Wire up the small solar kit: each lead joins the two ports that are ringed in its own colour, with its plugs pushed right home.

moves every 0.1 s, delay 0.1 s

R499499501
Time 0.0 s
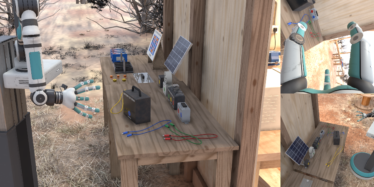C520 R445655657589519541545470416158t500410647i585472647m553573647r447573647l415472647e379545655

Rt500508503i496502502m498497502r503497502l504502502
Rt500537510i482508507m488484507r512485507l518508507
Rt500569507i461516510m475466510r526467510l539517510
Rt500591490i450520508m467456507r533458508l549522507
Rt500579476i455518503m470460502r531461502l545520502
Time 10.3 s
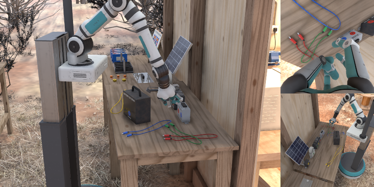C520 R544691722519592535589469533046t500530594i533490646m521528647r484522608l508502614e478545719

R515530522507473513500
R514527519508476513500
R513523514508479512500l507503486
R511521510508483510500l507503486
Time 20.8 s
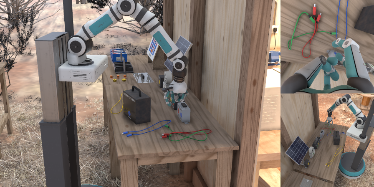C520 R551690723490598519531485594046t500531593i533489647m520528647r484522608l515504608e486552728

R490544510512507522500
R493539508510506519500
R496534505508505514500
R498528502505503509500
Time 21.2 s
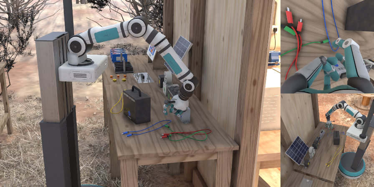C520 R547708728464585537546482587046t500531592i533489647m520528647r484522608l515504609e500579723

R499522501503502505500
R499514500
hold
R499500500500500500500
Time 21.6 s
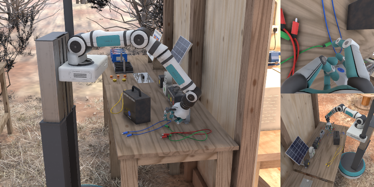C520 R547717729459581541549482585046t500531593i533489647m520528647r484522608l516504608e503593721

hold
hold
hold
hold
R497506496500506500500
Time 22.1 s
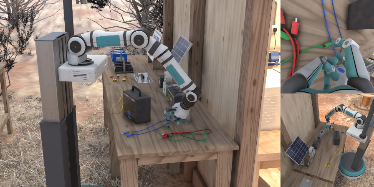C520 R547717729458581541549482585046t500531592i533489647m520528647r484522608l515504609e503594721

R495513493500512500500
R494517493500512500500
R495517495500509500500
R497514498500506500500
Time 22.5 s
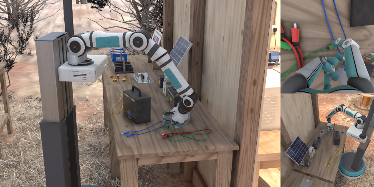C520 R546723727464581547561482577046t500531593i533489647m520528647r484522608l516504608e502595718

R499509499
R499504499
hold
hold
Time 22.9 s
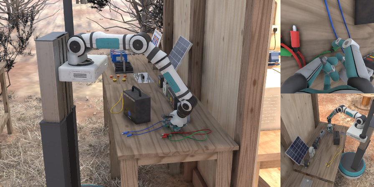C520 R546726726466581548564482575046t500531592i533489647m520528647r484522608l516504609e502599716

Ri490503500m494492500
Ri492503501m495493501l505502487
Ri492503501m495493501
Ri492503501m495493501
Ri492503500m495493500
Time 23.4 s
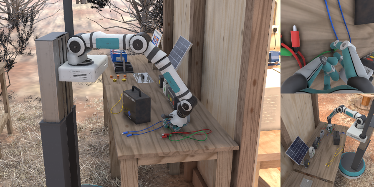C520 R546726726466581548564483575041t500531593i526491648m516522648r484522608l516504608e502599716

Ri492503500m495493500
Ri492503499m495493499
Ri491503498m494492498
Ri490503497m494491497
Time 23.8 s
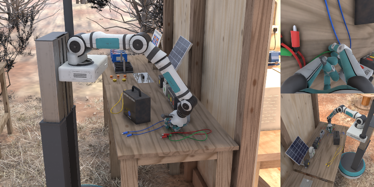C520 R546726726466581548564483575035t500531592i518494648m511515648r484522608l516504609e502599716

R499500500i490503498m495491497
Ri491504498m496489497
Ri491507497m496488496
Ri490508495
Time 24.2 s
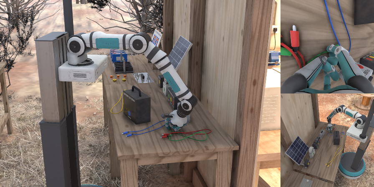C520 R546726727466581548564482575032t500531593i512494649m506512648r484522608l516504609e502599716

Ri490508494
R501494498500501499500
R506481495501503499500
R510471501502506498500i493508496m501490496
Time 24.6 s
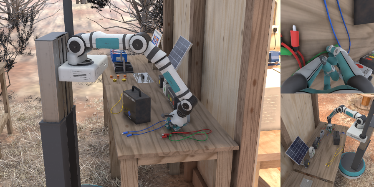C520 R546725726467581548564482574030t500531592i509494648m504511648r484522608l516504609e502598716

R509468516503511497500i495508497m503491497
R507470530503515497500i495508497
R507474536503518497500i494508497
R507477537502520497500m501491497
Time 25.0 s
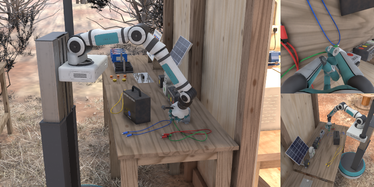C520 R551713732478580555574477563030t500531592i508493648m503510648r484522608l516504609e500585717

R507476537502522497500i493508496m500490497
R505474536502524497500
R503472536501525498500
R501472534501526500500
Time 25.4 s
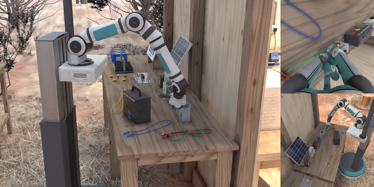C520 R554702749501579561589472535030t500531593i507493649m502510648r484522608l516504608e496569724

R499473530500527501500
R498480521499521501500
R498490509500510500500
R499497501
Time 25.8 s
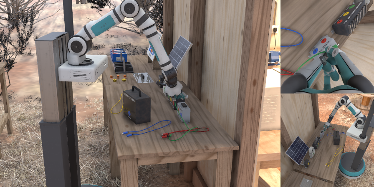C520 R555692762522580556596473501029t500531592i507493648m502509648r484522608l516504609e489554733

hold
hold
hold
B498503500
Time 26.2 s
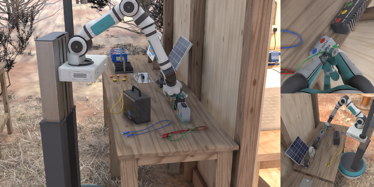C520 R555691762523579556596473498029t500531593i507493648m502509648r484522608l516504608e489554734

B496509500
B493515500
B490521500
B487527499
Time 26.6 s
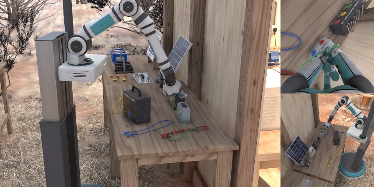C520 R554691765523579556596473498029t500531592i507493648m502509648r484522608l516504609e488553737

B484532499
B482536499
B480540500
B479544500
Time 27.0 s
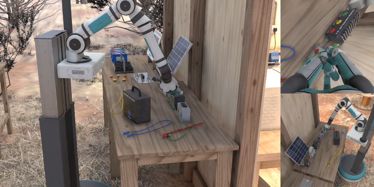C520 R549691779523579556596473498029t500531593i507493648m502509648r484522608l516504608e483553751

B477547499
R499499500 B476549499
B475550499
B475551499
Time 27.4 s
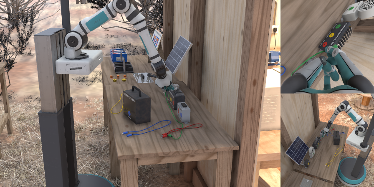C520 R542691801524579556596473498029t500531592i507493648m502509648r484522608l516504608e476554772

B475551499
B476551500
B476549500
B477547499
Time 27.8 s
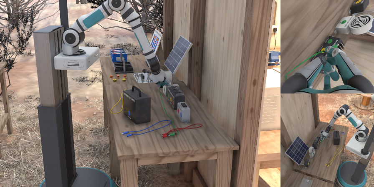C520 R534691824524579556596473498029t500531592i507493648m502509648r484522608l516504608e468554796

B479544499
B481540499
B482536499
B484531500
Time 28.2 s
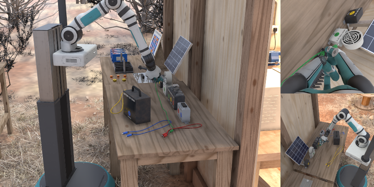C520 R528691844524580556596473498029t500531592i507493648m502509648r484522608l516504608e461554816

B487526500
B490521500
B493515499
B496508500
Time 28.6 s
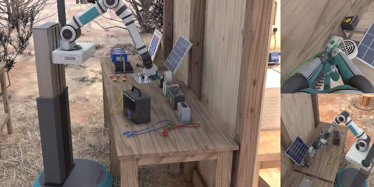C520 R523691857524579556596473498029t500531592i507493648m502509648r484522608l516504608e457554828

hold
hold
hold
hold
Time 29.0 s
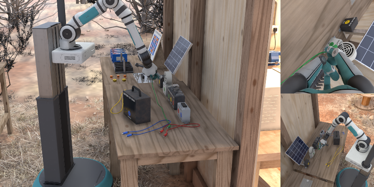C520 R523691858524579556596473498029t500531593i507493648m502509648r484522608l516504608e456554830

hold
hold
hold
hold
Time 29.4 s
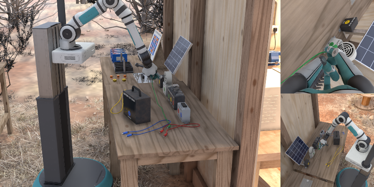C520 R523691859524579556596473498029t500531592i507493648m502509648r484522608l516504608e456554830

hold
R500502503492503497500
R501506506484505494500
R500512509480506495500
R497519509481506497500
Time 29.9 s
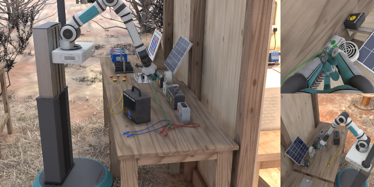C520 R523694860531585542594467498029t500531592i507493648m502509648r484522608l516504608e455551835

R492525508495502502500
R488529507511498507500
R486524510520495510500
R485516517520494510500
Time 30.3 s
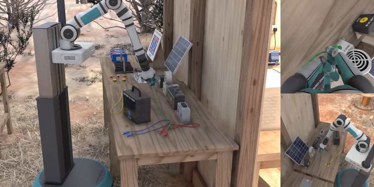C520 R520705864526587542596473497029t500531592i507493648m502509648r484522608l516504608e459557840

R486507524513496507500
R490500525506498503500
R494498516
R497498505
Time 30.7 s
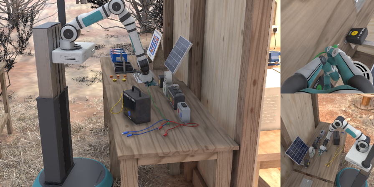C520 R515708874516581556598482498029t500531593i507493648m502509648r484522608l516504608e464564839

R499499499501500500500
hold
R499499499
hold
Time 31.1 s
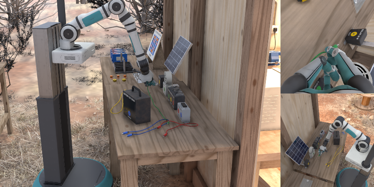C520 R515708874516581557598482498029t500531592i507493648m502509648r484522608l516504608e464564839

R499498500500501500500
R500499501499508500500
R501499501499517501500
R500500500498524502500
